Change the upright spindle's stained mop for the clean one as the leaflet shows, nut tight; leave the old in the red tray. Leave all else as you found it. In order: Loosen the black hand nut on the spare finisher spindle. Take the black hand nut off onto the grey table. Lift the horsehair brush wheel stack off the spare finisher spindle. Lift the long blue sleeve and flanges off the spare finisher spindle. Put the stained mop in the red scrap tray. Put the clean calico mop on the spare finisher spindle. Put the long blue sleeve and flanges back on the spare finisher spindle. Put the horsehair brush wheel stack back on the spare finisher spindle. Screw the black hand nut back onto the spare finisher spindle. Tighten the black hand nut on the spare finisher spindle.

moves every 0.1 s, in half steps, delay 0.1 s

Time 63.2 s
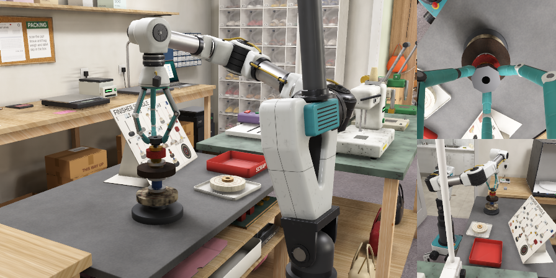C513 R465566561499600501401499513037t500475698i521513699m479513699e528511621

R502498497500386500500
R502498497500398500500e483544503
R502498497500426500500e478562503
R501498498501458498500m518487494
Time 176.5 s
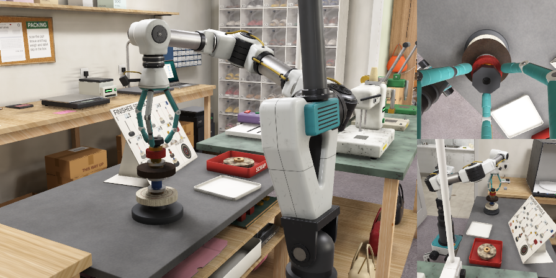C513 R465567561500600500495500600052t500467699i528516699m472516699e531507620

R501498496500360500500
R500498497501360498500
R500498497501360498500e490526503
R501498496500360500500
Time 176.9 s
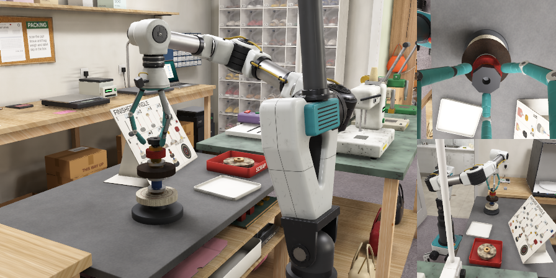C513 R465567561500600500423500564052t500467699i528516699m472516699e528512621

R502498497500360500500
R502500497502360501500
R500500497502360501500
R500498497502366501500
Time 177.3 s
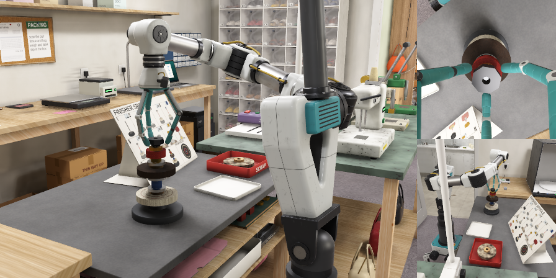C513 R465567562500600500401500486052t500467699i528516699m472516699e527516622

R501498496500406500500e490530503
R500498497501450498500
hold
hold
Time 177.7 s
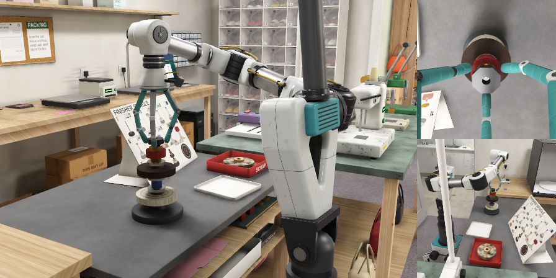C513 R465567562500600500415500447052t500467699i528516699m472516699e525520621

hold
hold
Rt500505500i496497500m504498500
Rt500511500i491495500m509495500
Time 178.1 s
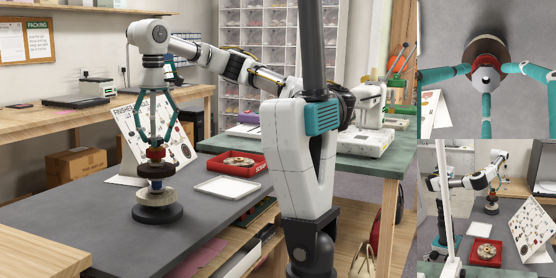C513 R465567561500600500415500447050t500469699i527516699m473516699e525519621

Rt500507500i495497500m505497500
Rt500506498i491495498m509495498
Rt500517494i478487492m522487492
Rt500522492i473484489m527484489
Rt500524492i470483487m530483487
Rt500527491i467481485m533481485
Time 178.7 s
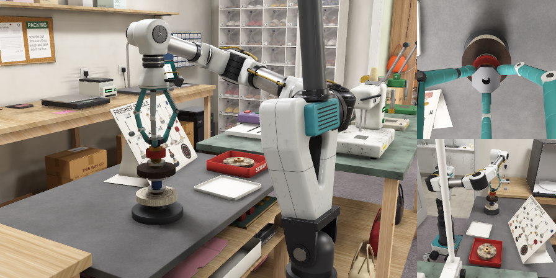C513 R465567561500600500415500447036t500475698i521512699m479512699e525520621

R500498497500522500500t500529489i463479482m537478482e510482503
R500496497500564500500i463479483e518468503
R501496496500600500500i462480483
R501496496500622500500t500529490i462481483m535477483e514470501
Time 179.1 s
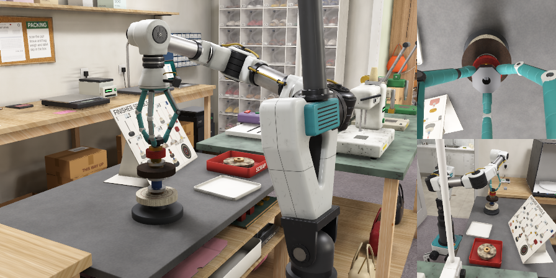C513 R465567561500600500403500474036t500476698i522511698m480513698e527515621

R501496496500628500500
R500496497500630500500
R500496497500630500500
R500496497500630500500e513476500
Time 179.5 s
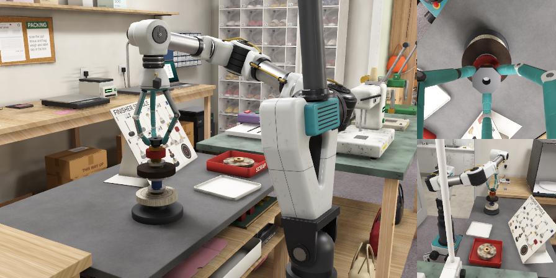C513 R465567561500600500412500548036t500476698i522511698m479513698e529511621

R501496496500630500500t500528490i462481482
R501496496500632500500
R501496496500632500500e516472499
R500496497500630500500i462481483m536476483
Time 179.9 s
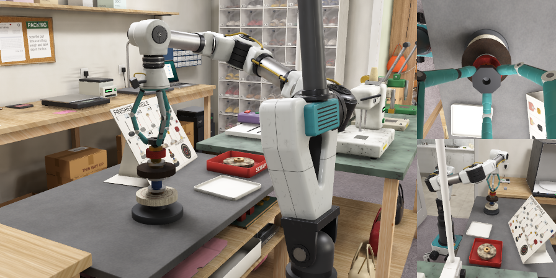C513 R465567561500600500471500596036t500476698i521512698m479513698e530507620

R501496496500630500500
R501496496500630500500
R501496496500630500500e518468496
R501496496499630502500i461482482m536475482
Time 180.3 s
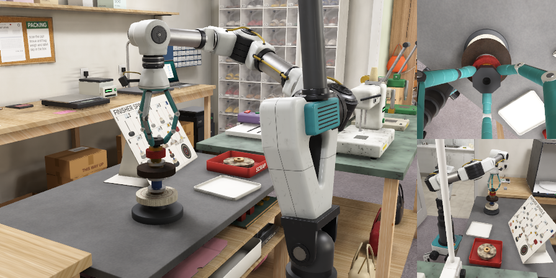C513 R465567561500600500546500589036t500476698i521512698m479513698e532501619

R501496496499632502500
R501496496500632500500
R501496496500630500500e508482493
R501496496500630500500
